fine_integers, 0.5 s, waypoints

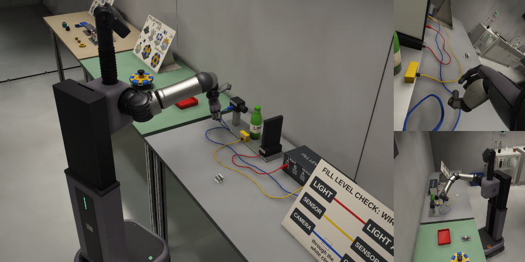R 504 -248 113, 15 -23 -96, -83 -56 0, 10, tips 14 23 90, 15 55 91, 5 37 62, -8 34 55. Base. Camera -929 -1279 1176, 65 54 -54, 64 -77 1
50436,-24763,11326,26358,-13965,3721,1006,1398,2304,8970,1462,5459,9081,518,3682,6171,-837,3368,5486,0,0,0

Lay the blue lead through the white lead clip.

46553,-27099,5468,24889,-19042,172,1027,1498,2306,9084,1465,5541,9177,519,3681,6270,-851,3374,5581,-12,2,-1
